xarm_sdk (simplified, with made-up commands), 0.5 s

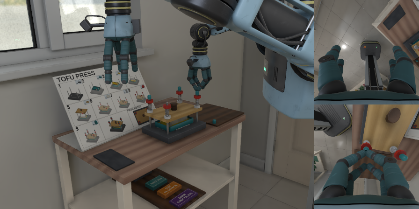R 291 -414 180, 0 0 -100, 87 -50 0, 0, tips 18 -8 131, 19 5 131, -19 6 131, -19 -6 132. L 495 87 347, 0 0 -100, 0 -100 0, 112, tips 19 66 131, 19 -66 131, -19 -66 131, -19 66 131. Base. Camera 334 778 489, 11 -95 -31, -99 -10 -3
right.set_servo_cartesian([291.1, -414.4, 179.8, 179.9, -0.2, 60.0])
right.set_gripper_position(0)
right.move_thumb(18.5, -7.5, 131.0)
right.move_index(18.6, 5.0, 130.6)
right.move_middle(-18.6, 6.5, 131.4)
right.move_ring(-18.6, -5.6, 131.6)
left.set_servo_cartesian([494.7, 86.7, 347.1, -179.9, 0.1, 0.0])
left.set_gripper_position(850)
left.move_thumb(18.6, 66.1, 131.0)
left.move_index(18.6, -66.1, 131.0)
left.move_middle(-18.6, -66.1, 131.0)
left.move_ring(-18.6, 66.1, 131.0)
base.move(0.0, 0.0, 0.0)

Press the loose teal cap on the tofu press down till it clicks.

right.set_servo_cartesian([289.8, -412.7, 162.1, 180.3, -0.1, 60.0])
right.move_thumb(18.5, -1.5, 129.0)
right.move_index(18.6, -3.9, 127.6)
right.move_middle(-18.6, -3.5, 127.4)
right.move_ring(-18.6, 5.4, 127.6)
left.set_servo_cartesian([494.5, 87.4, 347.0, -179.8, 0.2, 0.0])
